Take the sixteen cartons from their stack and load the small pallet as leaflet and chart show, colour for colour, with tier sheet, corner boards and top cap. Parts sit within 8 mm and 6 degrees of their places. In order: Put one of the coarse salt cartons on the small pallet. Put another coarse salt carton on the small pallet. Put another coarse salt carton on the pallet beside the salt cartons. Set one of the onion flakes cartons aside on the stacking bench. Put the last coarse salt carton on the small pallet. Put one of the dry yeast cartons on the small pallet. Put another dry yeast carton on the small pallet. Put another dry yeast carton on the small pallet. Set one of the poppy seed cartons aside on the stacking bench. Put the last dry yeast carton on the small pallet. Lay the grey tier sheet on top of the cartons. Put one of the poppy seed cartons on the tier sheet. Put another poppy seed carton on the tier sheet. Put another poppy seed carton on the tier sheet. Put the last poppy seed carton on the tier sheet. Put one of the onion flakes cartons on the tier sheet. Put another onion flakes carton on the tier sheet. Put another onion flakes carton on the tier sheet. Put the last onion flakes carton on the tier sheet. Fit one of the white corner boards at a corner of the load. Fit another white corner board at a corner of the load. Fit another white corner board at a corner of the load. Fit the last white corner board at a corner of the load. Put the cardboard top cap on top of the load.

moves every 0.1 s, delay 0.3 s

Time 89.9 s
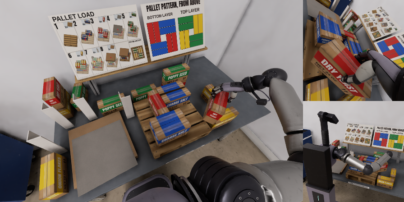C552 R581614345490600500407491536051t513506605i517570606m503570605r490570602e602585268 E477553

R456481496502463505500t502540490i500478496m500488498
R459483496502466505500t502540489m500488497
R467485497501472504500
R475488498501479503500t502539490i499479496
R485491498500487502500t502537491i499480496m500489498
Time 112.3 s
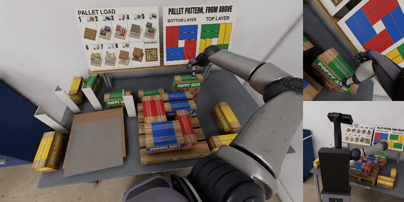C552 R558617395500600500487500599074t513496604i518583605m504582605r489583603e584557303 E477553

hold
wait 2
R498510501500501500500e498505503
R498520501
R498527501
R498526501
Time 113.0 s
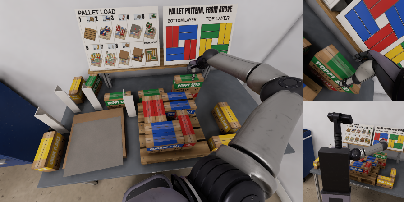C552 R559619396500600500488500599074t513496604i518583605m504582605r489583603e584557303 E477553

R499518500500500500500
hold
hold
hold
R499500499
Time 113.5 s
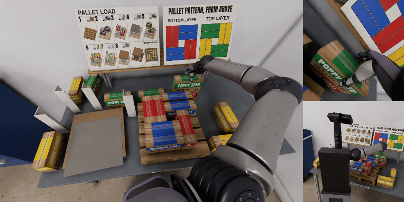C552 R558628396500600500489500599074t513496604i518583605m504582605r489583603e582559306 E477553

hold
R499500499t500509500i500492500m500491500r500493500
R500501499t500512500i500488500m500488500r500489500
Rt500512500i500489500m500488500r500489499
Rt500505500i500491500m500495500r500490499
R499500499t500499500i499500500m499500500r500495500
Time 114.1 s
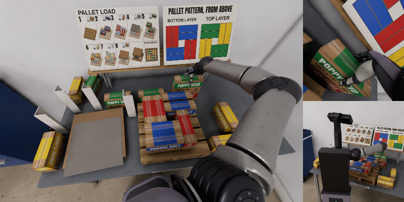C552 R558629396500600500489500599060t513503605i518576606m504575605r489577603e582560306 E477553

Rt500515499i499493499m500496499r500498500
Rt502532495i499486499m500492499r501497500
Rt503543489i500479497m500488498r501495500
R501494499500501501500t503540489i500479497
R503485500500504501500t503541488i500477495m500486497
R509481499500511500500t503540488r500494499
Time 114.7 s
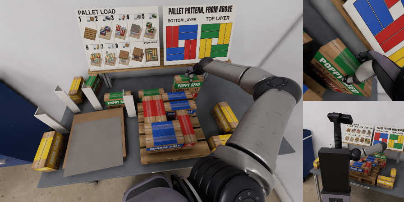C552 R558629396500600500489500599051t513508605i518570605m503571605r489571602e582560306 E477553

R515482497500520500500t502538489i499477496
R522487494500528500500t502534491i499481497m501488498
R526492491500534500500t501528494i499484498m501491499r500496500e504495495
R528495488500537499500t500524496i500487499m501492499e505498494
R528496484500539499500t499521497i500488499r500497500e506499493
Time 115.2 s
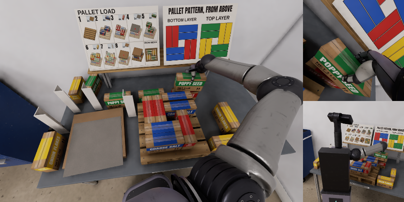C552 R563625395499600499507501600050t513508605i517570605m503571605r489571602e583557304 E477553

R527496479501539499500t499519497i500489499m500493499e506499494
R526496475501539499500
R524497470501539500500t500527495i500485498m500491498
R523497466500539500500t501536491i500480497m500488498r501495500
R522497462500539500500t502540489i500478496m500487497r501494500
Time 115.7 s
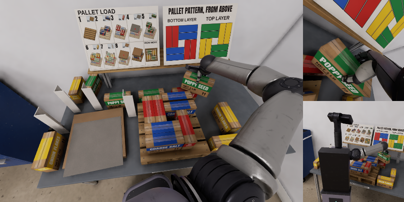C552 R574625389500600500556501583051t513507604i518571605m503571605r489571602e585557301 E477553

R521497458500539499500t502540488i499477495m501485497
R519497455499539499500t501539489i499477496m501486497
R517498453499537500500t501537490i499479496m500487497r500495499e516518483
R513505458499531500500t500532493i500482498m500488498r500496499e514520485
R508518468499522500500t500528495i500485498m500490498e509518491
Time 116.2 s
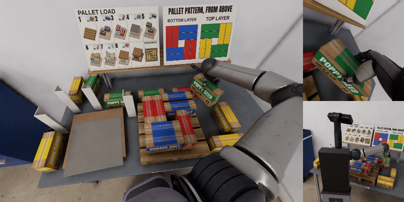C552 R583625375500600500591500542050t513508604i517570605m504570605r489570602e590559296 E477553

R504533479499513500500t499523497i500487499m501492499r500497500
R501547489499507500500t499521497i500488499
R500550495t499520497i500489499r500498500
R499546498t500527495i500486498m500491498r500497500
R498533498t501536492i499481497m500488498r501495500
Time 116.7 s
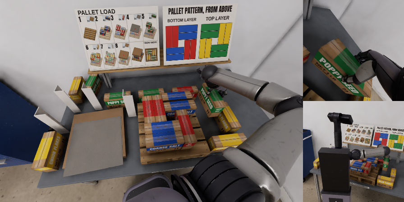C552 R587634363499600500599501513051t512506605i518570605m504570605r489571602e592564294 E477553

R499518499t502540489i499478496m500486497
Rt503541489
R499500499t503540489
Rt502538490i500479496m500487497
Rt502534492i500481497m500488498
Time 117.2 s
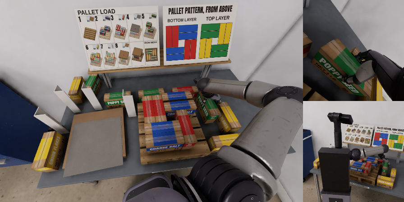C552 R587647363499600499599501512050t512507604i518570605m503570605r489571602e588562300 E477553

R499499499t501529494i500484498m500490498r500496500
R500509499t501527495i500486498r500497500
R500521499t501525496i500487498m500491498
R500525499501500499500t501524496
R499522499i499487499
R499513499t500525496
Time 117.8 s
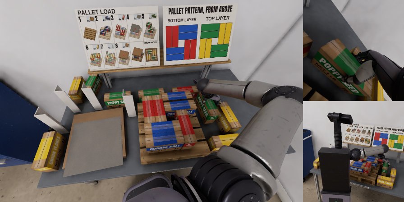C552 R587649363499600500599501512050t512507605i518570605m503570605r489571602e586563302 E477553

Rt501528495i499485498m501490498
Rt501531494i500483498m501489498r500496499
Rt501533493i500482497
R500498499
hold
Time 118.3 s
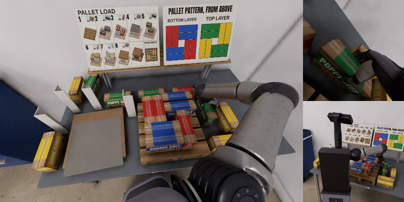C552 R587657363500600500599500512051t513507604i518570605m503570605r489571602e583564305 E477553

R499499499t500517498i500491499m500494499r500498500
R499499500500500501500t500501500i500501500m500500501r500500501
R498494500t500499500i500502500m500502500r500502500
R498487500t500498500i500503500m500503500r500503500
R499476499t500497500i500503500m500503499r500504500e512497487
R499465499t500492500i500507500m500507500r500507500e517498481
R499464502499497500500t500490500i500510500m500510500r500509500
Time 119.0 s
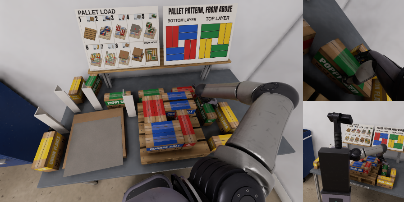C552 R587655363499600500599501512056t513505604i518573605m504573606r489573602e584563304 E477553

R497471508499493500500t500494500i500507500m500507500
R495481518499486500500
R491488529500478500500
R488492538501470500500
R485493542501465500500
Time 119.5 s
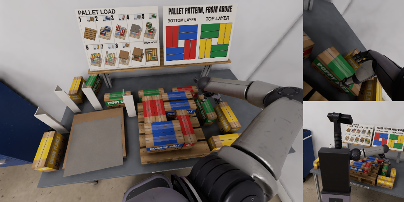C552 R587644365499600500598501518075t513495604i518583605m504583606r489583602e588562300 E477553

R482493542501462500500
R480492539501460500500
R479493535501460500500
R478492530501460500500e497502504
R477493525501460500500e499503502
